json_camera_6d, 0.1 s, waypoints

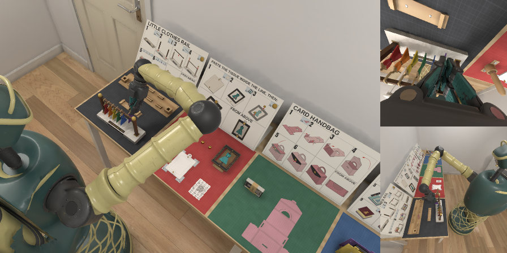R -276 -81 1489, -29 78 55, 80 51 -31, 2. Base. Camera 1310, 4 -57 -82
{"arm": {"position": [-0.276, -0.081, 1.489], "rotation": [0.529, -0.346, 0.775, 0.798, 0.514, -0.315], "gripper": 0.002}, "base": [0.000, 0.000, 0.000]}

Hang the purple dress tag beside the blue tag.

{"arm": {"position": [-0.279, -0.076, 1.487], "rotation": [0.529, -0.342, 0.777, 0.796, 0.516, -0.315], "gripper": 0.000}, "base": [0.000, 0.000, 0.000]}
